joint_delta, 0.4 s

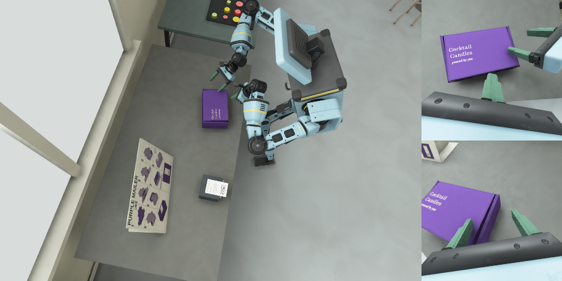R joints 125 47 -116 125 35 -49 78, 529 -130 105, 62 33 -71, 45 -89 -2, 85. L joints 100 21 -71 126 53 -98 65, 442 6 166, 45 -23 -86, -48 -88 -1, 0. Torso joints 390. Base. Camera 765 807 1464, -12 -38 -92, -99 8 9

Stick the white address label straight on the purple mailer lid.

R476496499491475501506500 L501503502500505500497501 B500500500
